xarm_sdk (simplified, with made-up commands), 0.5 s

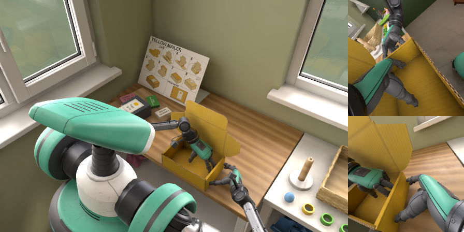R 491 -120 839, 1 84 -54, 100 -2 0, 96, tips 13 -11 123, 23 108 124, 6 106 126, -10 40 66, -22 39 60. L 489 -27 824, -1 -1 -100, -5 100 -1, 96, tips 15 12 123, 24 -106 124, 6 -106 126, -10 -40 66, -21 -39 60. Base. Camera -226 -456 1886, 57 47 -67, 63 -78 -1
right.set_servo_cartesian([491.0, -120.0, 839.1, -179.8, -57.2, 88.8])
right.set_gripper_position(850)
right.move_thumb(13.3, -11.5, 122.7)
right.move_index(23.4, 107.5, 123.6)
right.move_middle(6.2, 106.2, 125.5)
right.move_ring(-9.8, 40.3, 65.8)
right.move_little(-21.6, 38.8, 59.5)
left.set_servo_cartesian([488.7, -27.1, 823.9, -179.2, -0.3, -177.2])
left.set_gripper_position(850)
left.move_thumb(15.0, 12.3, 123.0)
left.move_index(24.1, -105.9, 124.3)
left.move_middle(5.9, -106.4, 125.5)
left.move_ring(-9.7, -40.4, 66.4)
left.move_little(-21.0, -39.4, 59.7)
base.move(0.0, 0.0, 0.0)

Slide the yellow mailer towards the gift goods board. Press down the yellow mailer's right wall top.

right.set_servo_cartesian([490.2, -113.3, 838.6, -180.0, -57.5, 89.5])
right.set_gripper_position(770)
right.move_thumb(18.4, -7.4, 123.7)
right.move_index(26.4, 98.2, 126.7)
right.move_middle(6.4, 106.5, 124.8)
right.move_ring(-9.8, 40.4, 65.1)
right.move_little(-21.4, 38.8, 59.5)
left.set_servo_cartesian([487.8, -32.5, 826.0, -179.1, -0.3, -177.9])
left.move_thumb(14.8, 11.7, 123.6)
left.move_index(24.2, -106.1, 124.4)
left.move_middle(7.6, -122.4, 120.4)
left.move_ring(-9.8, -40.4, 65.7)
left.move_little(-20.7, -39.4, 59.7)
base.move(13.1, 17.8, 0.1)
